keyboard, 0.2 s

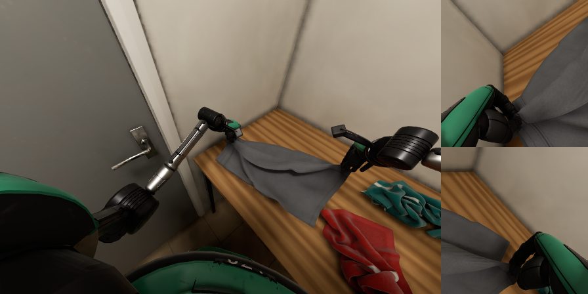R 389 412 268, -1 100 -1, 63 1 78, 0, tips 14 47 121, 17 59 125, 5 57 124, -12 53 122, -28 55 109. L 39 484 463, 2 100 3, -64 3 -77, 0, tips 18 -47 121, 16 -62 125, 4 -59 124, -12 -55 122, -28 -57 109. Base. Head 14 46. Camera 590, -2 75 66, 100 3 0

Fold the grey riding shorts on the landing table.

R> d1 s2 L> d2 s1 B 1 0 0.3
